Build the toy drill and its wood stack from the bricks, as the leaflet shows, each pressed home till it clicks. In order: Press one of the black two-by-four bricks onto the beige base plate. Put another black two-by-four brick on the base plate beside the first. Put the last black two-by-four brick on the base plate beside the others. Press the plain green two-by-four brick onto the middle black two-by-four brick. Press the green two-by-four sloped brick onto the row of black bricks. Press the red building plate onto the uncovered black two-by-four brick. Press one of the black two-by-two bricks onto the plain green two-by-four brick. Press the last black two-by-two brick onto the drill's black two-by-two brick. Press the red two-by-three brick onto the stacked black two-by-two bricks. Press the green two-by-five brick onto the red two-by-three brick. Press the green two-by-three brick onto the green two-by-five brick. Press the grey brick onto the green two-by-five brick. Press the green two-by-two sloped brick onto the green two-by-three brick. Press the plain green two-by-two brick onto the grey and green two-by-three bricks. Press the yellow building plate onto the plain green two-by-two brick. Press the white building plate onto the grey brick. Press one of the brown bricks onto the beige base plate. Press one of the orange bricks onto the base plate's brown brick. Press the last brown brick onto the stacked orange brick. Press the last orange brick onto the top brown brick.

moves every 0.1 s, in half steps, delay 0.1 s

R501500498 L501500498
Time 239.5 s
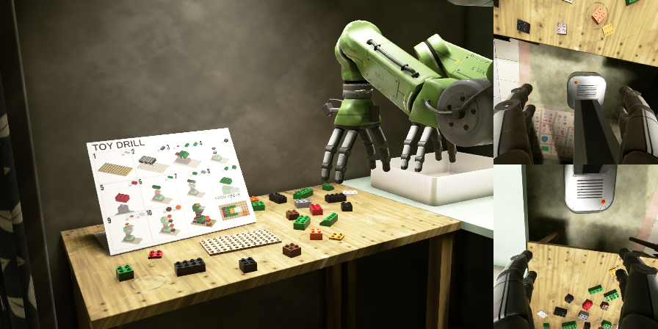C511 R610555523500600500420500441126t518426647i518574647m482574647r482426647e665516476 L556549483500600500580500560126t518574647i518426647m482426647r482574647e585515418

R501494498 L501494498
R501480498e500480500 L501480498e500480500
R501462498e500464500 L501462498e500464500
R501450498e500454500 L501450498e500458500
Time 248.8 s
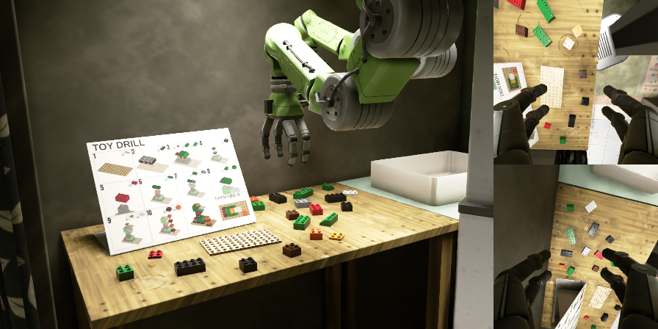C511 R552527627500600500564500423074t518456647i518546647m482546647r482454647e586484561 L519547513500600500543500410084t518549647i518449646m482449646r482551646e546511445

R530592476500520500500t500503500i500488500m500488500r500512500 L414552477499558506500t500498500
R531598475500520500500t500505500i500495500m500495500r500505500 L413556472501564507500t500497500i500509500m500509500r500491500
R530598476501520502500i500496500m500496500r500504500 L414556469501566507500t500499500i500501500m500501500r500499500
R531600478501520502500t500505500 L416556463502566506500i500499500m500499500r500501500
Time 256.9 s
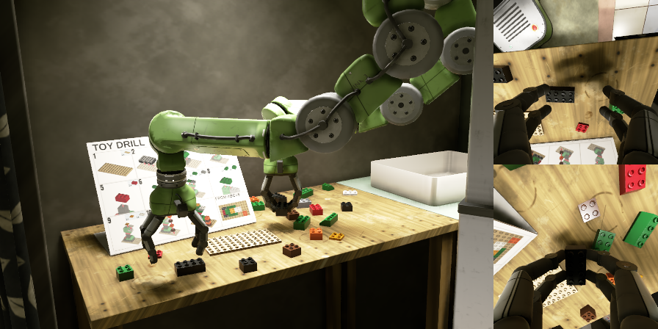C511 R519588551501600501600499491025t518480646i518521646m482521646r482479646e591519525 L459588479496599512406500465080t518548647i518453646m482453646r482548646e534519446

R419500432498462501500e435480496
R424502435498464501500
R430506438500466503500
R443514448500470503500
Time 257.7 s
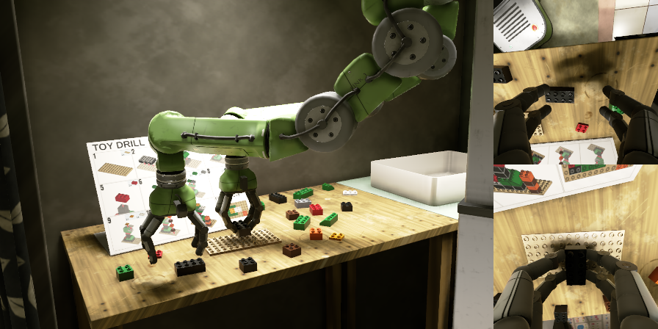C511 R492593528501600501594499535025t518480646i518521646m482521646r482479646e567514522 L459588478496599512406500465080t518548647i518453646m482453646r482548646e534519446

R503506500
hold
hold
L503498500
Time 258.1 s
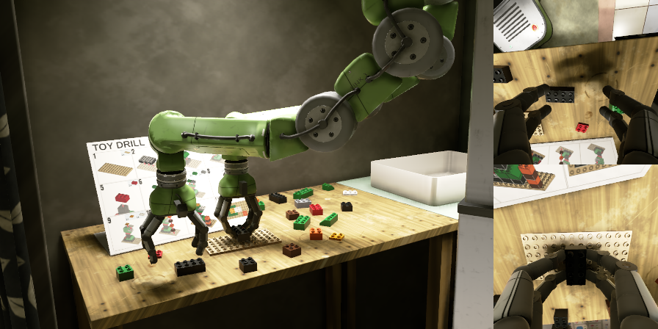C511 R492595528500600501593500536025t518480646i518521646m482521646r482479646e567514522 L459588479496599512406500465080t518548647i518453646m482453646r482548646e534519446

hold
hold
hold
hold
R504498502
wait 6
R501500502
R501504502500498500500
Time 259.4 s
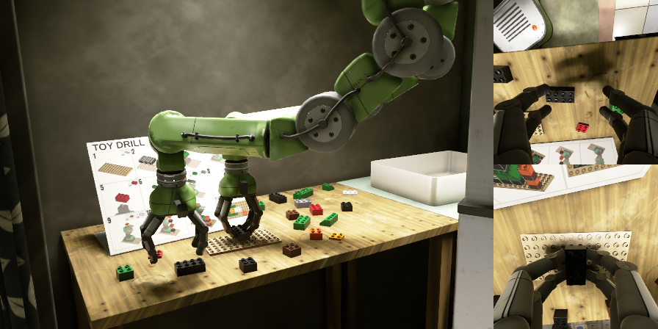C511 R492595528500600501593500536025t518480646i518521646m482521646r482479646e567514522 L459588479496599512406500465080t518548647i518453646m482453646r482548646e534519446

R500506503
R500504503
R501502502
R503502500
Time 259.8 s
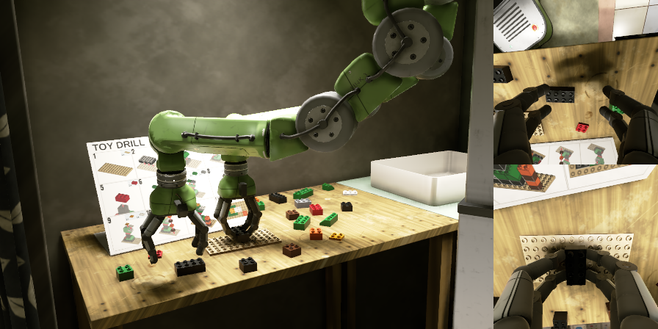C511 R491596528500600501593500537025t518480646i518521646m482521646r482479646e566514522 L459588479496599512406500465080t518548647i518453646m482453646r482548646e534519446

R504502499
R503502500
R503504500
hold
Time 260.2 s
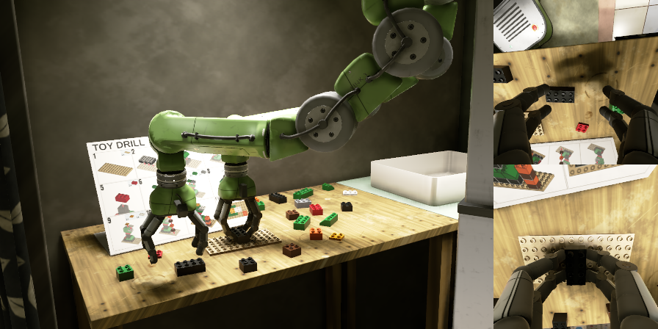C511 R491597528500600501593500537025t518480646i518521646m482521646r482479646e566514522 L459588479496599512406500465080t518548647i518453646m482453646r482548646e534519446

R503506500
R503508500
R506514501
R506522501
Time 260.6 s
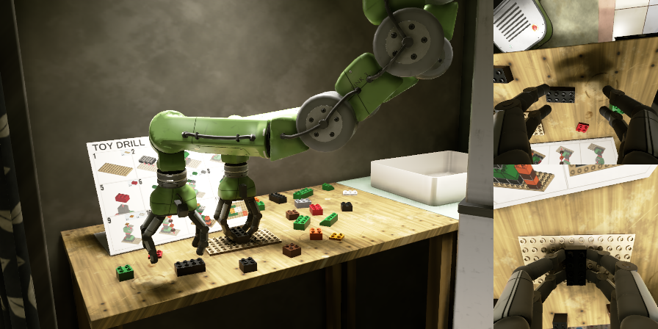C511 R491597529500600501593500537025t518480646i518521646m482521646r482480646e566514522 L459588478496599512406500465080t518548647i518453646m482453646r482548646e534519446

R506526501500498500500
R508532501
R508534501
R508536501
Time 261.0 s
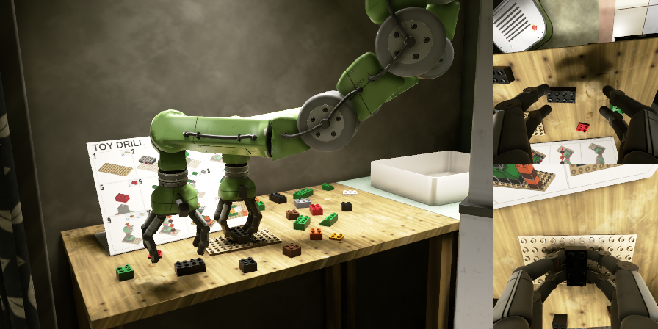C511 R491598528498600501593501537025t518481645i518522645m482521645r482480645e565515522 L460587478495599512406500465080t518548647i518453646m482453646r482548646e534519446

hold
R508534501
R508522501
R507512502
R506510501
hold
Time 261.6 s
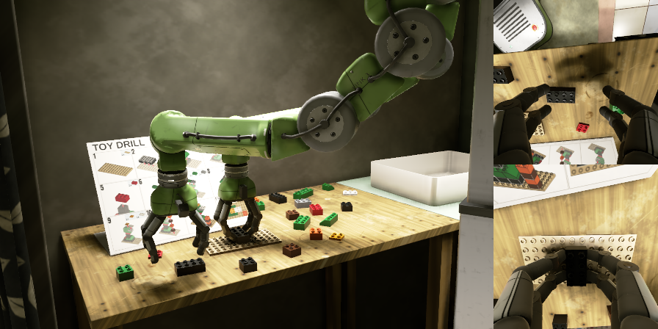C511 R491598528499600501593501538025t518481645i518522645m482521645r482480645e565515522 L459588478495599512406500465080t518548647i518453646m482453646r482548646e534519446

hold
hold
R506506501
R503500500
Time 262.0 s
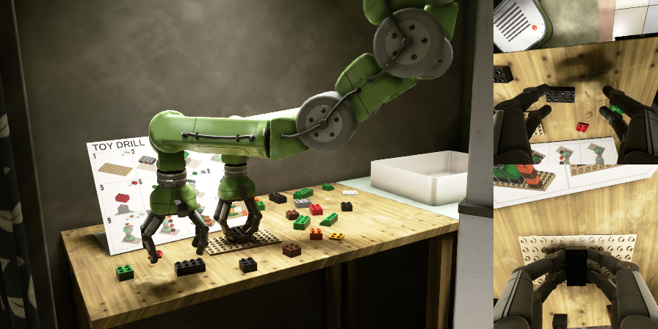C511 R491598528499600501593500538025t518481645i518522645m482521645r482480645e566515522 L459587478496599512406500465080t518548647i518453646m482453646r482548646e534519446

R503494500
R502490499
R502490499
hold
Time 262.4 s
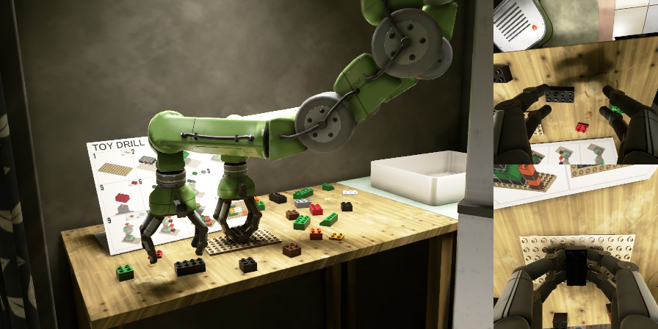C511 R491597529500600501593500538025t518480645i518522645m482521645r482480645e566515522 L459588479496599512406500465080t518548647i518453646m482453646r482548646e534519446

hold
hold
hold
hold
hold
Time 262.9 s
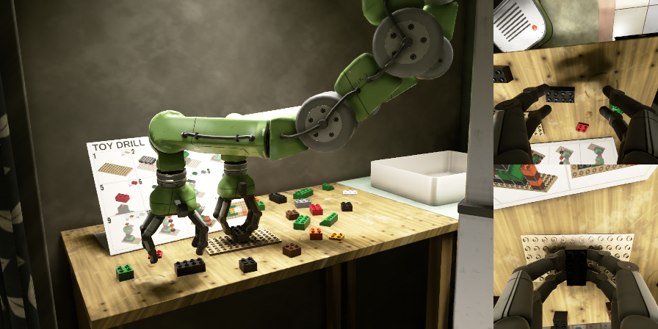C511 R491596528500600501593500538025t518480645i518522645m482521645r482480645e566514522 L459588479496599512406500465080t518548647i518453646m482453646r482548646e534519446

hold
R503500500
R503502500
R503504500
R503506500
R503506500
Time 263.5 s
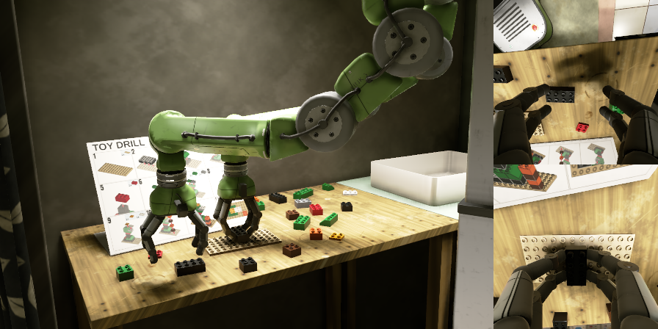C511 R491597528500600501593500538025t518480645i518522645m482521645r482480645e566514522 L459588479496599512406500465080t518548647i518453646m482453646r482548646e534519446

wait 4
Rt500511496i500482494m500482494r500517494
Rt500499500i500499500m500499500r500501500
Ri500501500m500501500r500499500
Rt500499500i500501500m500501500r500499500
Rt500499500i500501500m500501500r500499500
R503502500t500498500i500502500m500502500r500498500
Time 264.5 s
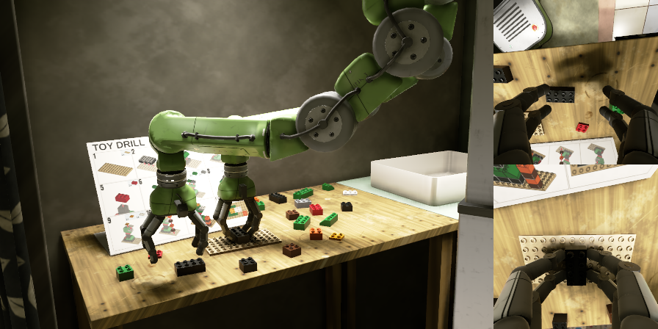C511 R491597528500600501593500538030t518478645i518524646m482523645r482478646e566515522 L459588479496599512406500465080t518548647i518453646m482453646r482548646e534519446

Rt500491500i500508500m500508500r500491500
Rt500491501m500508501r500491501
Ri500506501m500506501
hold
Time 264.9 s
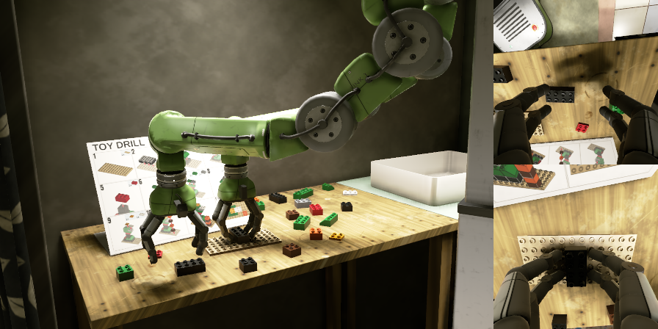C511 R491598528500600501593500538043t518471646i518529646m482529646r482471646e566515522 L459588479496599512406500465080t518548647i518453646m482453646r482548646e534519446

hold
R503496500
R501488502
R504480505497502500500
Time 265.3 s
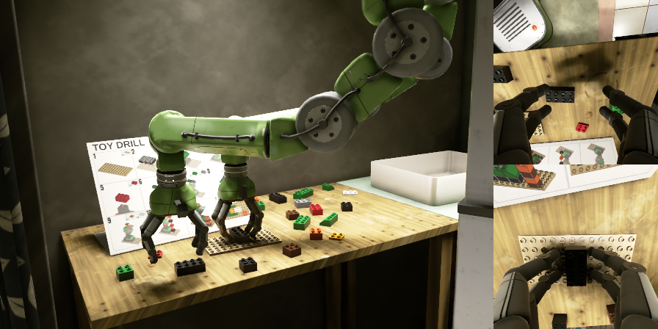C511 R491597528500600501593500538048t518468646i518532647m482532646r482468647e566515522 L459588479496599512406500465080t518548647i518453646m482453646r482548646e534519446

R505474506
R505472506
R502478506
hold
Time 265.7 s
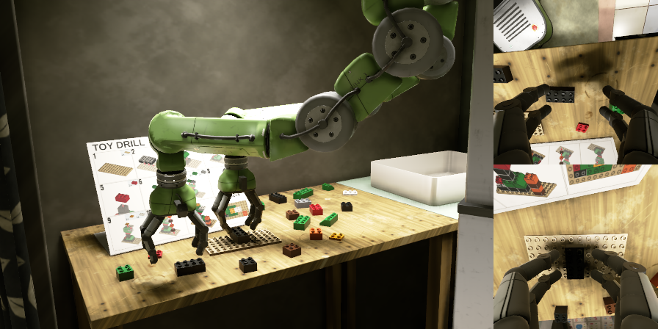C511 R491592530499600499593501537048t518468646i518532647m482532646r482468647e567514523 L459588479496599512406500465080t518548647i518453646m482453646r482548646e534519446

R504498502
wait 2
Rt500505500i500495500m500495500r500505500
hold
Ri500495500m500495500r500505500
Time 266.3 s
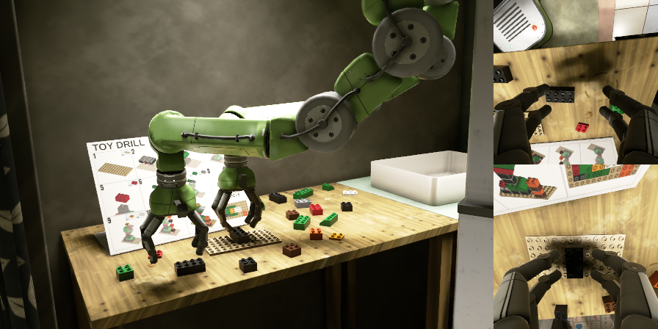C511 R491592530500600499593500537046t518469646i518531647m482531647r482469647e567514523 L459588479496599512406500465080t518548647i518453646m482453646r482548646e534519446

Rt500505500i500495500m500495500r500505500
Ri500495500m500495500r500505500
Rt500504500i500495500m500495500r500505500
Rt500504500i500495500m500495500r500505500
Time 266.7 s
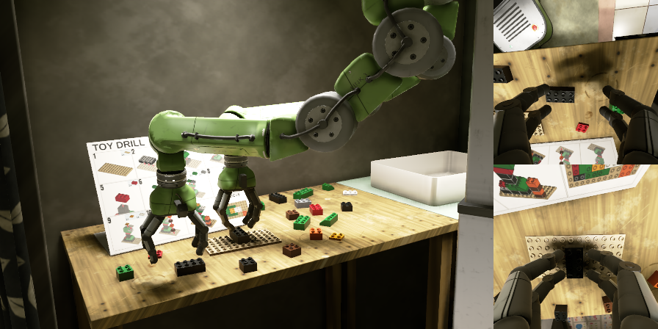C511 R491592530500600499593500537035t518475646i518526647m482525646r482475647e567514523 L459588479496599512406500465080t518548647i518453646m482453646r482548646e534519446

Rt500504500i500495500m500495500r500505500
Rt500504500i500495500m500495500r500505500
Rt500504500i500495500m500495500r500505500
Rt500504500i500495500m500495500r500505500
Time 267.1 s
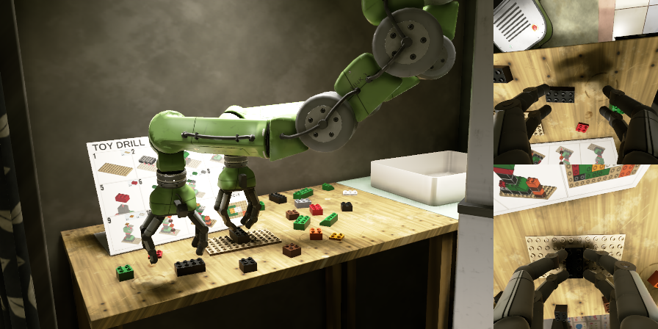C511 R491592530500600499593500537022t518481646i518519647m482519646r482481647e567514523 L459588479496599512406500465080t518548647i518453646m482453646r482548646e534519446

Rt500504500i500495500m500495500r500505500
Rt500504500i500495500m500495500r500505500
Rt500504500i500495500m500495500r500505500
Rt500504500i500495500m500495500r500505500
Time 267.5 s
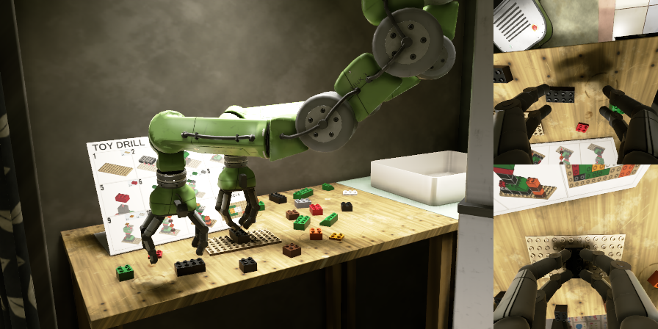C511 R491592530500600499593500537012t518486646i518514647m482513647r482487647e567514523 L459588479496599512406500465080t518548647i518453646m482453646r482548646e534519446

Rt500504500i500494500m500495500r500505500
Rt500504500i500494500m500495500r500505500
Rt500504500i500495500m500495500r500505500
R503500500500502500500t500504501
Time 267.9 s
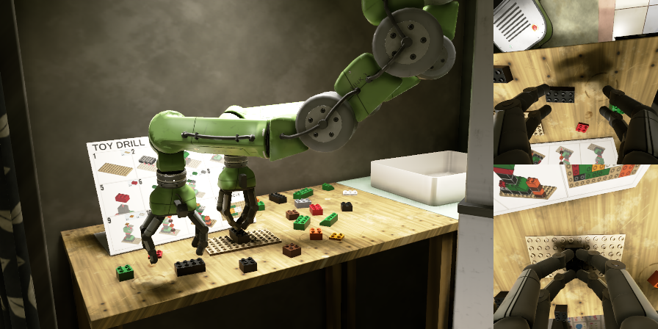C511 R491592530500600499593500537002t518490646i518508647m482508647r482492647e567514523 L459588479496599512406500465080t518548647i518453646m482453646r482548646e534519446

R502504499t500501500i500497499m500497499r500503499
R502508499t500508496i500488494m500487494r500513494
R503508500t500504498i500493497m500492497r500508497
R503512500t500504498i500493497
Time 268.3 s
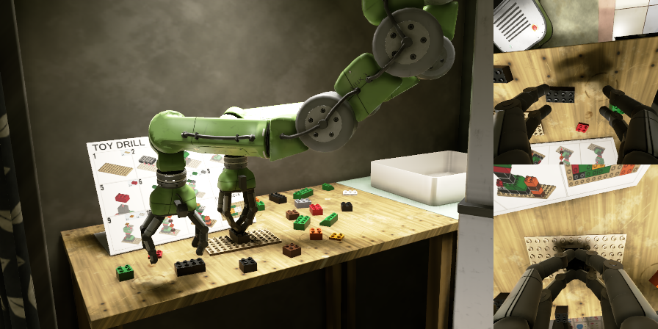C511 R491593530500600499593500536000t518493647i518505647m482506647r482494647e567514523 L459588479496599512406500465080t518548647i518453646m482453646r482548646e534519446

R503520500r500507497
R506530501502500499500t500508497i500488495m500487495r500513494
R508538501t500517492i500476487m500475487r500525486
R508542501t500525486i500466477m500465477r500535476
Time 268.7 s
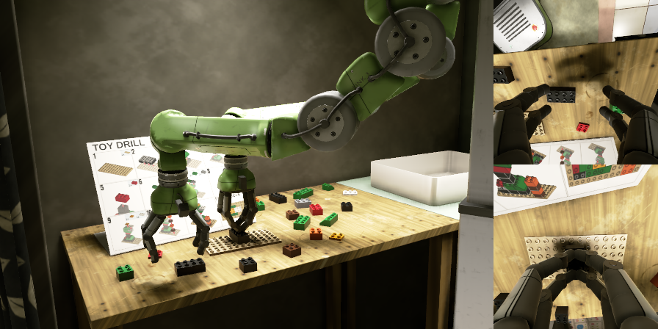C511 R491593530499600500593501536000t518493646i518505646m482506646r482495647e566513523 L460587478495599512406500465080t518548647i518453646m482453646r482548646e534519446

R508546501
R511546501
Rt500522487
R513536503r500533478
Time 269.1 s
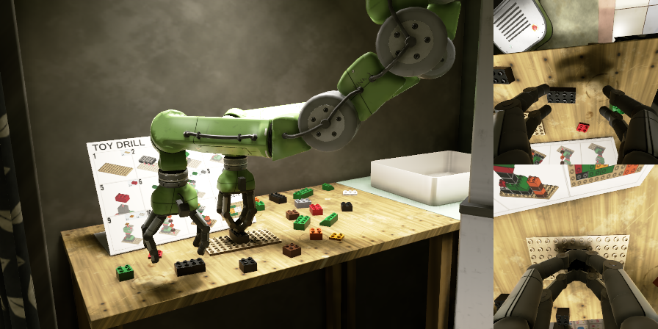C511 R491593530498600500593501536000t518496645i518505646m482505645r482496646e565514523 L460587478495599512406500465080t518548647i518453646m482453646r482548646e534519446

R510518502
R510504502
R507494502
R507488502r500534477
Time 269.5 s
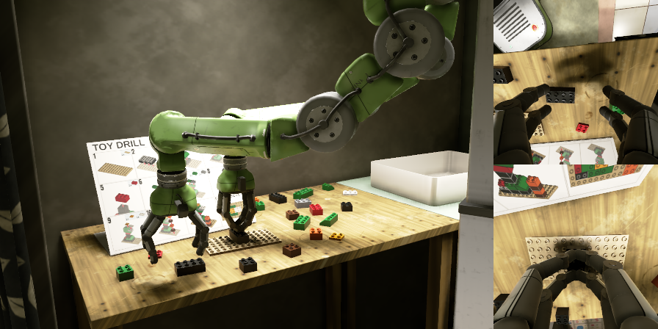C511 R491593530499600500593501536000t518495645i518505646m482505646r482496646e566514523 L459588478496599512406500465080t518548647i518453646m482453646r482548646e534519446

R506484501
R506488498
hold
hold
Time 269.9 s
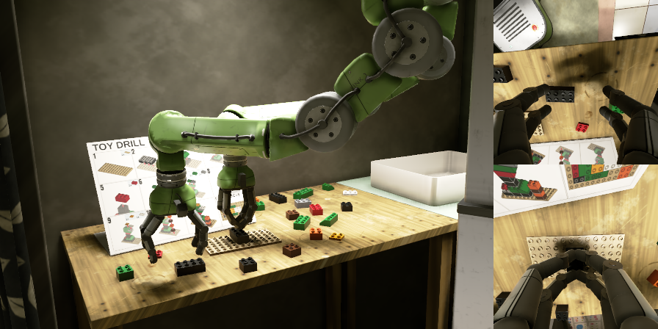C511 R491591530500600500593500536000t518495646i518504646m482505646r482496646e567513523 L459587479496599512406500465080t518548647i518452646m482453646r482548646e534519446

hold
hold
Rt500522486i500467477r500533477
R503500500t500515491i500475485m500475485r500525485
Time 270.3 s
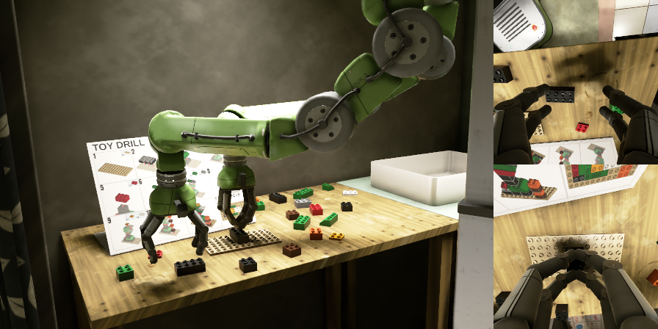C511 R491591530500600500593499536000t518495646i518504646m482505646r482496646e567513523 L459588479496599512406500465080t518548647i518453646m482453646r482548646e534519446

R503506500t500508495i500485492m500484492r500515491
R501510502t500501498i500495497m500495497r500505497
R501512502t500500499i500498499m500497498r500503498
R500514500500500503500m500497498
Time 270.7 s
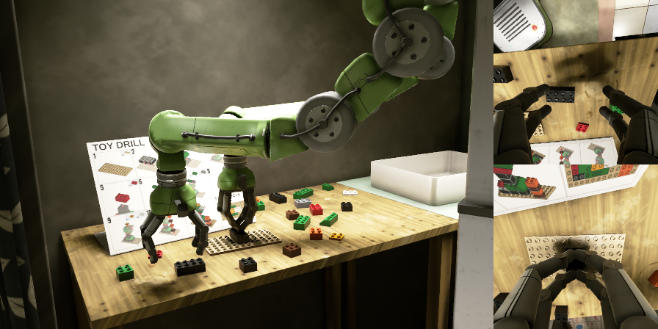C511 R491592530501600500593499536000t518494646i518504646m482505646r482494646e566514523 L459588479496599512406500465080t518548647i518453646m482453646r482548646e534519446

R503518500t500501499i500498499
R507526499m500497499r500503498
R508534501t500510495i500485493m500484493r500516492
R508540501t500519490i500474484m500472484r500527483
